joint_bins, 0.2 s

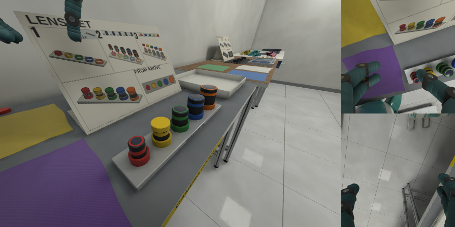R joints 82 83 -38 115 104 -108 -35, 412 -295 255, 1 0 -100, 0 100 0, 126, tips 0 -75 146, 12 74 147, -12 74 147. L joints 124 101 -92 136 -69 85 17, 325 286 225, 1 0 -100, 75 -66 1, 59, tips 0 39 146, 12 -37 147, -12 -37 147. Torso joints 448. Base. Head 20 32. Camera 189 31 210, 80 29 -53, 34 -94 0

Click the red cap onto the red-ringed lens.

128 128 128 128 128 128 128 255 128 128 128 128 128 128 128 128 128 127 147 130 128 130 136 139 120 128 128 128 128 128 128 128 128 128 128 128 128 128 128 128
